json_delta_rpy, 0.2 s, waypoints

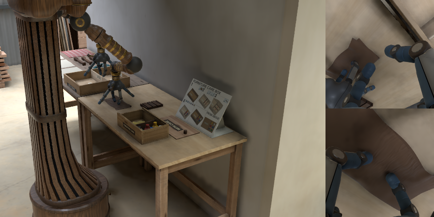R 456 59 869, 0 0 -100, -1 100 0, 43, tips 0 -31 179, 146 0 157, 0 31 179, -146 0 158. L 439 268 1038, 0 0 -100, -1 100 0, 32, tips 0 26 179, 146 0 158, 0 -26 179, -146 0 158. Base. Camera -839 -2602 2045, 50 77 -39, 84 -54 1

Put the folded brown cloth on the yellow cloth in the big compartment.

{"right": {"position": {"x": -0.1, "y": -0.7, "z": -1.7}, "rotation": {"roll": -0.1, "pitch": 0.0, "yaw": 0.0}, "grip": 0.17, "thumb": {"thumb_x": 0.0, "thumb_y": 5.0, "thumb_z": 0.0}, "index": {"index_x": -0.1, "index_y": 0.0, "index_z": 0.1}, "middle": {"middle_x": 0.0, "middle_y": -5.0, "middle_z": 0.0}, "ring": {"ring_x": -0.4, "ring_y": 0.0, "ring_z": -0.1}}, "left": {"thumb": {"thumb_x": 0.0, "thumb_y": 0.1, "thumb_z": 0.0}, "index": {"index_x": 0.1, "index_y": 0.0, "index_z": -0.1}, "middle": {"middle_x": 0.0, "middle_y": -0.6, "middle_z": 0.8}, "ring": {"ring_x": -0.5, "ring_y": 0.0, "ring_z": -0.3}}, "base": {"forward": 0.1, "left": 0.0, "turn_left": 0.0}}
